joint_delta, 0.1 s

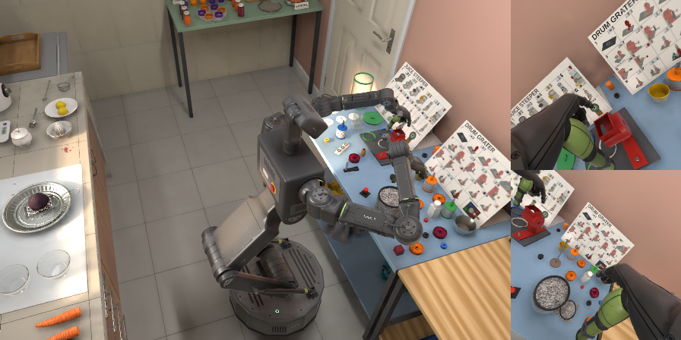R joints 97 53 -66 120 -105 98 -118, 450 -199 301, 0 0 -100, 100 0 0, 96, tips 15 -12 123, 21 106 124, 4 106 125, -13 107 122, -28 104 102. L joints 82 22 -61 61 52 -75 28, 691 163 199, 1 1 -100, -100 8 -1, 71, tips 15 12 123, 15 -105 123, 6 -43 76, -10 -40 66, -22 -39 60. Torso joints 344. Base. Camera -559 -1071 1569, 26 64 -72, 93 -37 0

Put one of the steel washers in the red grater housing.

L499503500505500498502498t501496500i500503501m500500499r500500500l500500499
